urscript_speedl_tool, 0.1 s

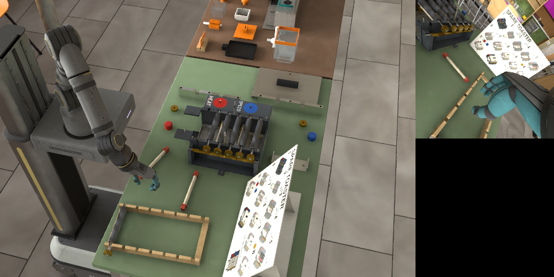R -237 1281 889, -15 99 3, 97 15 -21, 32, tips 13 17 104, 17 62 106, 4 62 106. Base. Camera 1458, -2 77 64, 100 3 0

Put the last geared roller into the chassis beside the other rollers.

speedl(in_tool([-0.178, -0.159, 0.097, 0.10, 0.00, -0.06]), a=5)
rq_move(152)
set_thumb([0.000, 0.000, 0.000])
set_index([0.000, 0.000, 0.000])
set_middle([0.000, 0.000, 0.000])
set_base([0.000, 0.000, 0.00])
